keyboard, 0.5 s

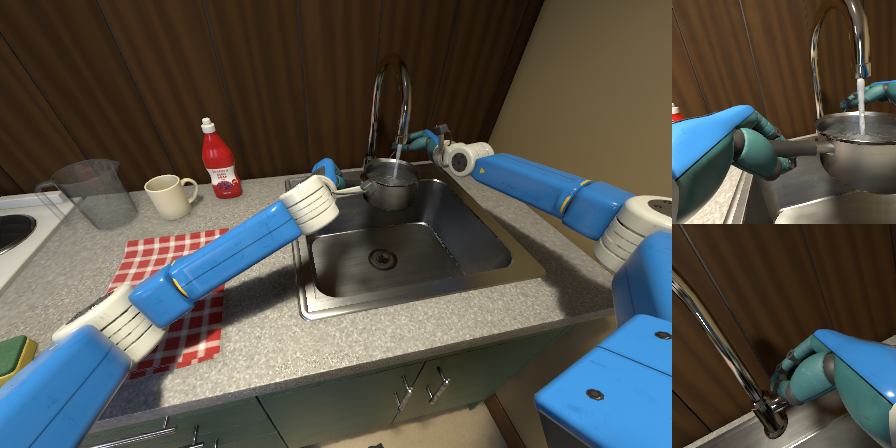R 174 331 714, -84 37 40, 39 -9 91, 0, tips 16 38 123, 21 46 123, 6 60 126. L 19 339 511, 43 74 51, 36 38 -85, 0, tips 14 -39 123, 21 -46 124, 5 -46 122. Base. Head -12 41. Camera 456, 0 66 75, 100 0 0

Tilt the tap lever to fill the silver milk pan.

R> a5 r13 w27 k5 l1 thumb 1 1 0
